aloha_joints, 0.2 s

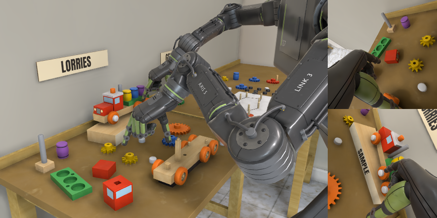R joints 79 67 -101 119 39 -48 48, 470 -257 903, 9 -12 -99, 93 37 3, 70, tips 15 -11 123, 15 104 124, 6 44 74, -10 40 66, -22 39 59. L joints 42 31 -60 118 14 -100 79, 465 116 901, 5 -4 -100, -95 -31 -4, 70, tips 16 11 123, 15 -104 124, 6 -44 74, -10 -41 66, -21 -39 60. Torso joints 456. Base. Camera 365 832 1244, 7 -94 -34, -100 -8 1
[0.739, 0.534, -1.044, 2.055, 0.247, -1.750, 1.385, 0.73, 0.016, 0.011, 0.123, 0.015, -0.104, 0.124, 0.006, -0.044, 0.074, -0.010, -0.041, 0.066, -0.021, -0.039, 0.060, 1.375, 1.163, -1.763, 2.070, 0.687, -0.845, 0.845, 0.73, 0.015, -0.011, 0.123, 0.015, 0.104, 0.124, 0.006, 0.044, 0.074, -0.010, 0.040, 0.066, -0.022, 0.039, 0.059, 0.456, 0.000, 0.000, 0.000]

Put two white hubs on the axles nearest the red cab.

[0.792, 0.482, -1.110, 2.007, 0.252, -1.788, 1.284, 0.48, 0.016, -0.006, 0.121, 0.015, -0.089, 0.124, 0.006, -0.044, 0.075, -0.010, -0.041, 0.065, -0.021, -0.039, 0.060, 1.358, 1.308, -1.766, 2.085, 0.685, -0.788, 0.767, 0.49, 0.015, 0.004, 0.124, 0.015, 0.087, 0.120, 0.006, 0.044, 0.075, -0.010, 0.041, 0.065, -0.021, 0.039, 0.060, 0.456, 0.000, 0.000, 0.000]
